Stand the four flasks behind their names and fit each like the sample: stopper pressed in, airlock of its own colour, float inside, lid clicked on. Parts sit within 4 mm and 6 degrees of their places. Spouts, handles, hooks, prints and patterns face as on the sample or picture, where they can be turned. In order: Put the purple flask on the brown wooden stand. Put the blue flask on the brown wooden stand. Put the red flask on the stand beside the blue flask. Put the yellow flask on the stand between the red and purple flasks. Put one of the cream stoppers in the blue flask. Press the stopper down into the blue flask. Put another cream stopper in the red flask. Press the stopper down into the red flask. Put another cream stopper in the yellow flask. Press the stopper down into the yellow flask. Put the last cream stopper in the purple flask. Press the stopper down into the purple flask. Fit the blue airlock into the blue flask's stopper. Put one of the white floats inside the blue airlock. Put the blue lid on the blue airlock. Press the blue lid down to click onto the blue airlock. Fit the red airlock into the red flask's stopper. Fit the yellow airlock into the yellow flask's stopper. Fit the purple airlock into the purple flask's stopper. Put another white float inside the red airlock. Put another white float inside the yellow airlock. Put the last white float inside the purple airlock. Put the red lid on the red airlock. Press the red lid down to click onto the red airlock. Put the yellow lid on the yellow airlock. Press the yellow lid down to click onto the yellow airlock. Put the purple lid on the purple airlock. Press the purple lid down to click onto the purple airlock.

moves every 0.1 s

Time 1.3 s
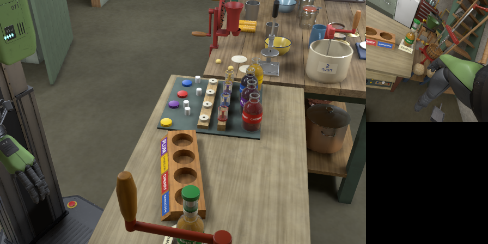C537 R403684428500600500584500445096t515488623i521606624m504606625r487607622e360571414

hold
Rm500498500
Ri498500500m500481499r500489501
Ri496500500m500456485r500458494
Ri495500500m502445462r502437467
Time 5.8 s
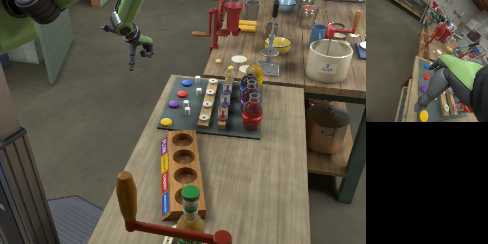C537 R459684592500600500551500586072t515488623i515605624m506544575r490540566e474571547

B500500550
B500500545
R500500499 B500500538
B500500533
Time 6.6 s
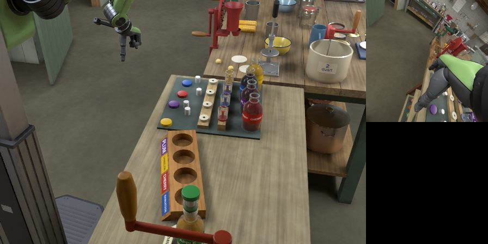C537 R447684611500600500535500594072t515488623i515605624m506544575r490540566e470571571

R501500499 B501500503
B507500500
B516500499
B526500499
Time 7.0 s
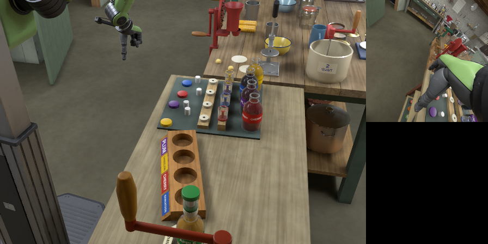C537 R448684614500600500534500594072t515488623i515605624m506544575r490540566e471572574

B536500500
B544500500
B551500500
B557500499
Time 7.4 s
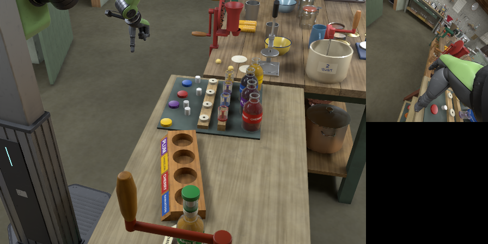C537 R455684633500600500534500594072t515488623i515605624m506544575r490540566e477572590

B563500499
B567500499
B569500499
B571500499
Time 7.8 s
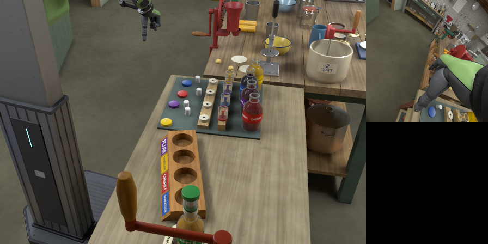C537 R464684656500600500535500594072t515488623i515605624m506544575r490540566e487572616

B570500499
B569500500
B566500500
B563500500
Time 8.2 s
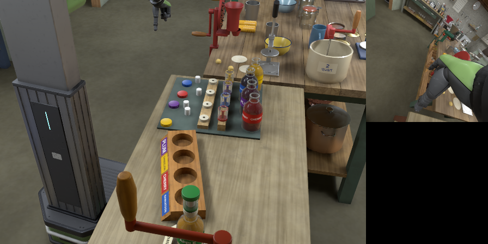C537 R476684687500600500535500594072t515488623i515605624m506544575r490540566e497572644

B557500499
B550500499
B542500499
B534500500
